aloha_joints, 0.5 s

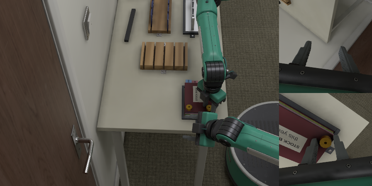R joints 82 -8 -99 85 -98 81 -126, 452 193 54, 0 0 -100, -65 76 1, 34. L joints 63 89 -74 120 -84 31 -149, 545 374 174, 59 -50 -64, 9 82 -56, 60. Torso joints 602. Base. Camera 606 1166 1345, 8 -62 -78, -100 -6 -5
[1.100, 1.546, -1.300, 2.093, -1.464, 0.539, -2.608, 0.54, 1.426, -0.136, -1.730, 1.492, -1.703, 1.416, -2.202, 0.31, 0.602, 0.000, 0.000, 0.000]

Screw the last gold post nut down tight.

[1.100, 1.546, -1.300, 2.093, -1.464, 0.539, -2.607, 0.54, 1.445, -0.138, -1.750, 1.491, -1.680, 1.391, -2.804, 0.31, 0.602, 0.000, 0.000, 0.000]
